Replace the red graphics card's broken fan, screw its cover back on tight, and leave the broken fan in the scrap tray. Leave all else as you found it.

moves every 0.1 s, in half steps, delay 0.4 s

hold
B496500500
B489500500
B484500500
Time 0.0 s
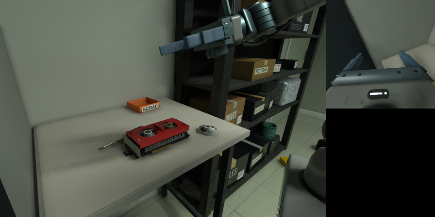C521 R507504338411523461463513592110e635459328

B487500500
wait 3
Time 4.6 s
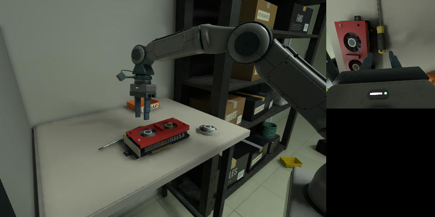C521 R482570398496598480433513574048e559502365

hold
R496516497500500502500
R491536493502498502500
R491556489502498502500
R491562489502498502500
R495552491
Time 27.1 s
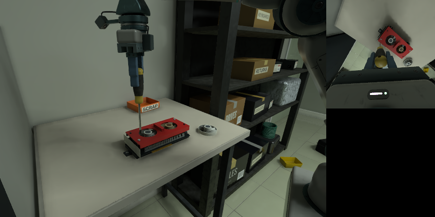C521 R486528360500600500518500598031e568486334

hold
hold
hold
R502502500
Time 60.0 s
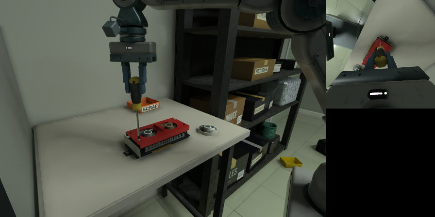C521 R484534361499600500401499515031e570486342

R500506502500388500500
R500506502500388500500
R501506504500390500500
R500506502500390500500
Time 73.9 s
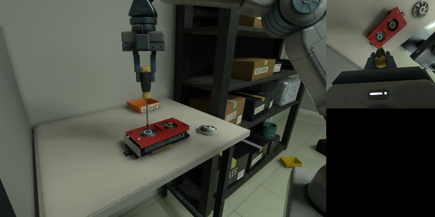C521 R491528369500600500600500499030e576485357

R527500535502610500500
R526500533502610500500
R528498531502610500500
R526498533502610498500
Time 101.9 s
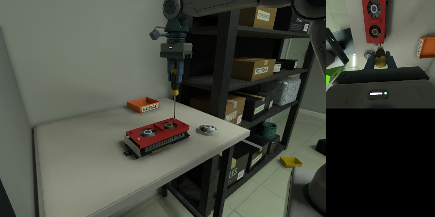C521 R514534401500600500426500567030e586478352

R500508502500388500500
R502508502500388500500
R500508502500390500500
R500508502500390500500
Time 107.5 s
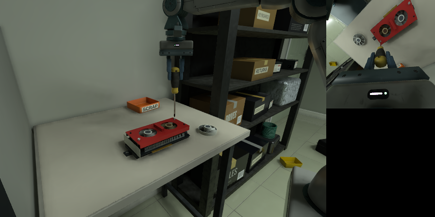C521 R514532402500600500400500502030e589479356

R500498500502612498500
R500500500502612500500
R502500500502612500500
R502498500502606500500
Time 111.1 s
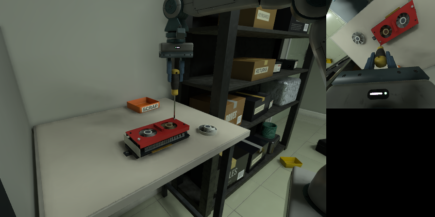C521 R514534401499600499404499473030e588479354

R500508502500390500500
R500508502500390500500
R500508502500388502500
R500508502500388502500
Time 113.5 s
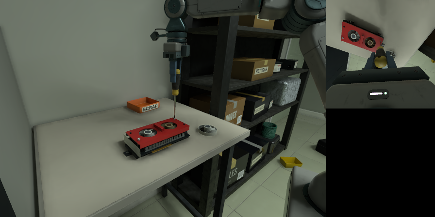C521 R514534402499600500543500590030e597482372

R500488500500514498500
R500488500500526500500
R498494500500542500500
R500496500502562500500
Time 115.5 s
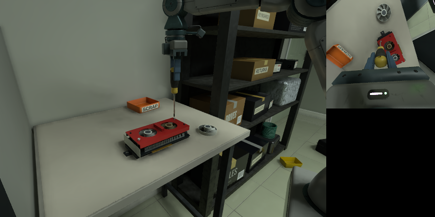C521 R514532402500600500511500401030e591479361

R500500500502612498500
R500500500500614498500
R500498500500614500500
R500498500502612500500
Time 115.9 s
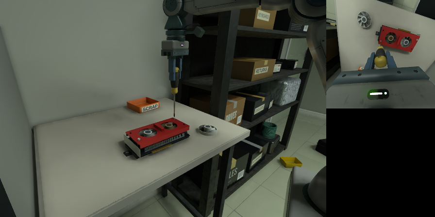C521 R514532402500600500436500423030e590479358

R500498500502612500500
R500500500502612498500e498500496
R502500500502612498500
R502500502502612500500
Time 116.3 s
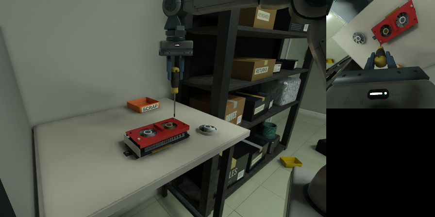C521 R514532402500600500400500494030e588479356

R500498500502612500500
R500498498502612500500
R500500500502612500500
R500498500502612500500
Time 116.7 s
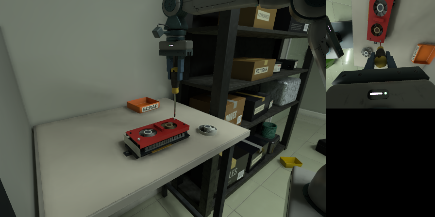C521 R514532402501600500427500568030e587479355

R500498500500592500500
R500498500500560500500
R500498500500538500500
R500498500500530500500
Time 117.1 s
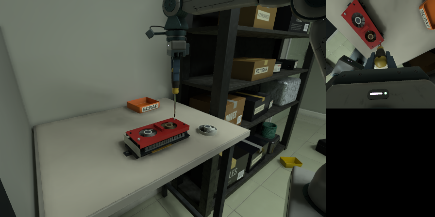C521 R514532402500600500499500600030e586478352

R500502500500530498500e489504489
R502500500500524498500e481504478
R500498498500512500500
hold
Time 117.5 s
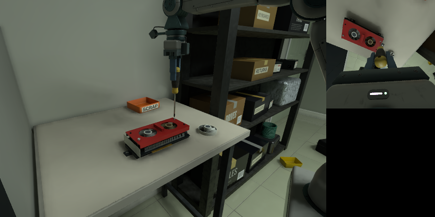C521 R514532402500600500540500592030e585479351

hold
hold
R500502500
R500506502
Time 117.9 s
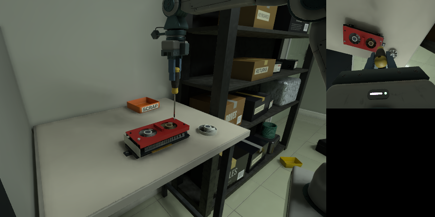C521 R514532402500600500552500585030e583479348

R500510500
R500512500500498500500
R500508500500486500500
R500506500500468500500
R500506500500448500500
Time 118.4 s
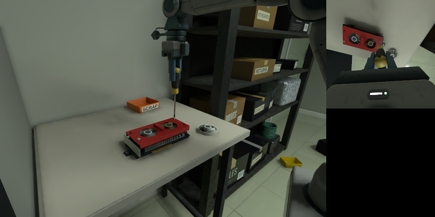C521 R514533402500600500552500585030e583479348

R500506500500430500500
R500506500498410500500
R500506500498396500500
R502506500498390500500
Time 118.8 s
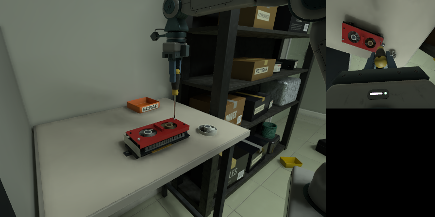C521 R514534402500600500543500590030e583479348

R502508500498390500500
R500508502498388500500
R500508502500388500500
R500508502500388500500
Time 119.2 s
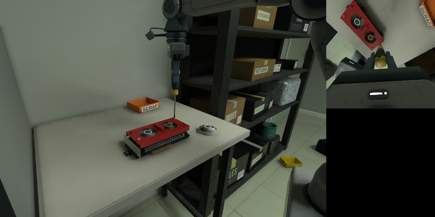C521 R514534402500600500484500599030e584479350

R500508502500390500500
R500508502500390500500
R500508502500388500500
R500508502500388500500
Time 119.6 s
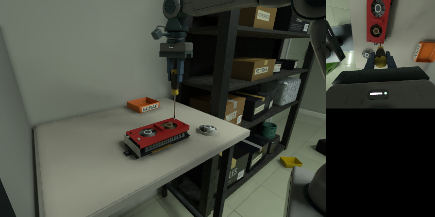C521 R514534402500600500418500558030e586478352

R500508502500388500500
R500508502500388500500
R500508502500388500500
R500508502500390500500
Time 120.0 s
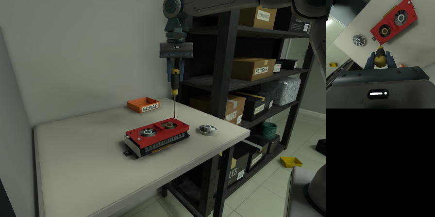C521 R514534401500600500402499483030e587478354

R500508502500390502500
R500508502500388502500
R498508502500388500500
R498508502500388500500
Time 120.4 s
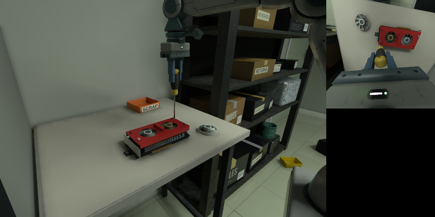C521 R514534401500600500443500418030e589478356

R498508502498388502500
R500508502498388502500
R500508500500388502500
R500508500500390500500
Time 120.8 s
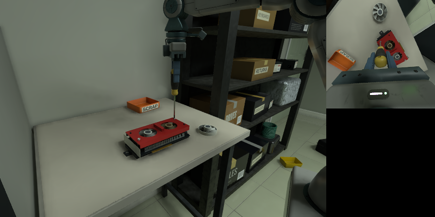C521 R514534401500600500519500402030e590479358

R498508502498390500500
R498508502498388500500
R500506500498388502500
R500506500498388502500
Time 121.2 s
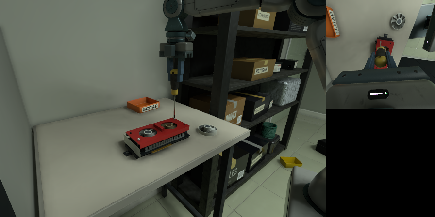C521 R514534402500600500583500445030e592479361

R500506500498390500500
R500506500498402500500
R500506500498418500500
R500506500498438500500
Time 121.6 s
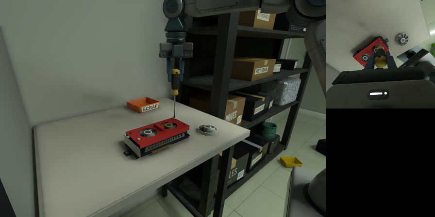C521 R514534402500600500598500520030e593479363

R500508500500456500500e512512533
R500506500500472500500e517516542
hold
hold
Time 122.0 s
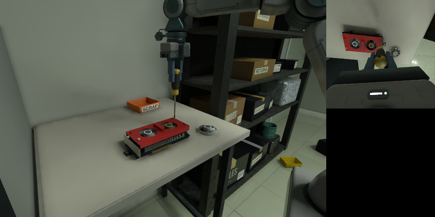C521 R514534402500600500562500578030e594480366

R500506500
hold
R500504502
R500500502
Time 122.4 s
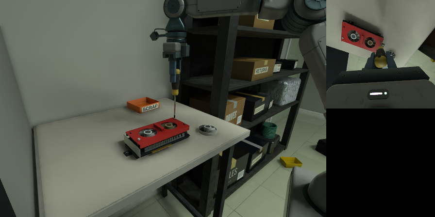C521 R514534402500600500544500590030e596482372

R500498502
hold
hold
R500496500
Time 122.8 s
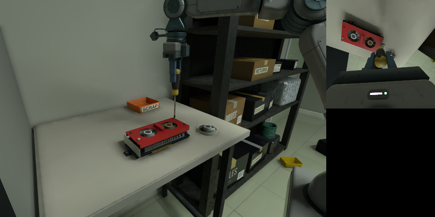C521 R514534402500600500544500590030e596482372

hold
R500496500
hold
hold
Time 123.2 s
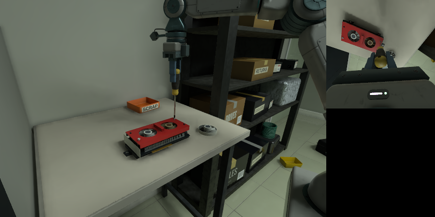C521 R514534402500600500544500590030e596482372

hold
R502498498
R502496498
hold
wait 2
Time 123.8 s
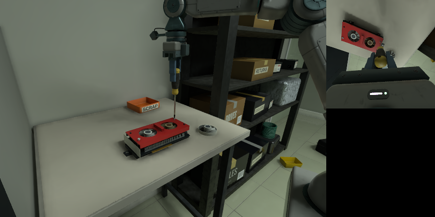C521 R514533402500600500544500590030e596482372

R498482496500500502500
R495468493502504504500
R487472477505512511500
R479486464510518519500
R474496457515522524500
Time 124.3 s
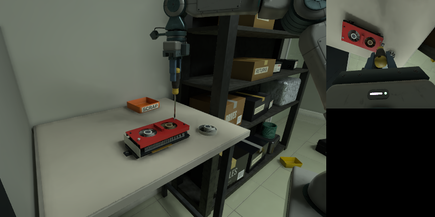C521 R514533402500600500544500590030e596482371

R472500453517524526500
R472504453517524526500
R472506451519524524500
R472510453521522524500
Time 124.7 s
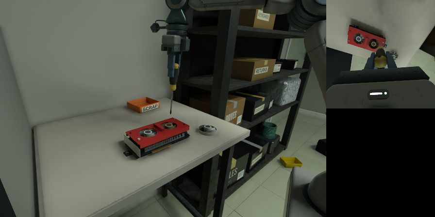C521 R511528397492600504550500587030e599479366

R472512451521520524500
R472516451523520523500
R472520451525520523500
R471526449525518523500
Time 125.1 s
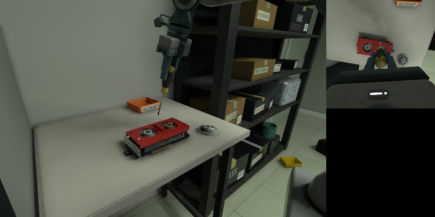C521 R506529388476595520564500576030e604473353

R471528447527516523500
R471534445529514523500
R469540444529512523500
R468544442529510523500
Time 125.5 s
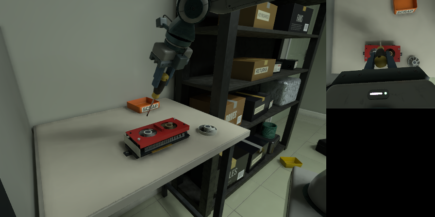C521 R499533377465585539575500566030e606471343

R466546442531508522500
R466550442533504522500
R466554440533500524500e402540504
R468560438531498524500
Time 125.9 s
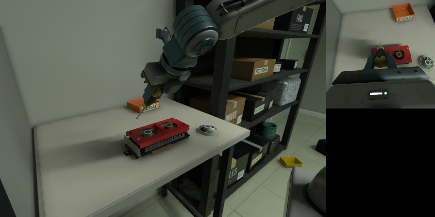C521 R493540366458569559581500558030e601472341

R466562436531498522500
R467564434531496522500
R468566436531494522500
R473568443529494521500
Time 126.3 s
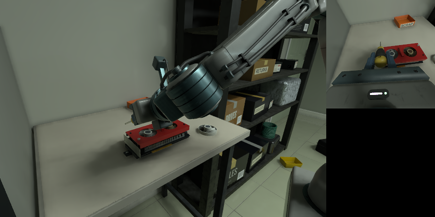C521 R487551353451546574583501555030e584478342

R478570452524494517500
R486564472513496510500
R495556489e460550489
R500538500e474534499
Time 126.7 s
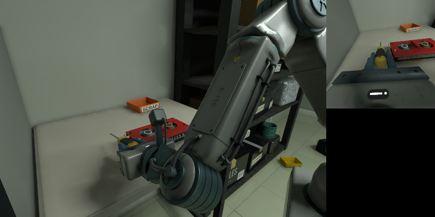C521 R480565340443520580582502558030e561492336

R502526502502500500520
R502510500
R500506500500500500500
hold
